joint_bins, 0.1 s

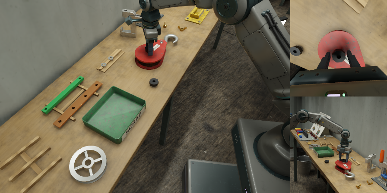R joints 41 49 -4 68 2 63 120, 528 -440 69, 0 -1 -100, 27 -96 1, 50. Torso joints 463. Camera 465 313 639, 7 -63 -77, -99 -12 1

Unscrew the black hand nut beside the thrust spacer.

128 128 128 128 128 128 128 32 128
